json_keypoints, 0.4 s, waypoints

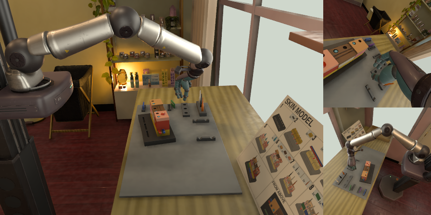R 601 247 147, -2 2 -100, -51 86 3, 20, tips 15 29 124, 24 64 125, 6 64 125, -10 40 67, -22 39 59. Base. Camera 516 -834 615, -1 90 -43, 100 -1 -4
{"arm": {"points": [603.2, 244.6, 266.6, 610.9, 230.1, 146.0, 590.4, 264.7, 147.3], "thumb": [15.2, 29.0, 124.4], "index": [23.7, 64.4, 125.5], "middle": [6.4, 64.3, 125.3], "ring": [-9.7, 40.2, 66.6], "little": [-21.6, 39.0, 59.2]}, "base": [0.0, 0.0, 0.000]}

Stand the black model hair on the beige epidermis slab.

{"arm": {"points": [643.3, 291.8, 266.3, 642.9, 277.1, 145.5, 642.4, 317.2, 147.3], "thumb": [15.3, 29.2, 124.3], "ring": [-9.8, 41.0, 66.2], "little": [-21.4, 39.0, 59.2]}}
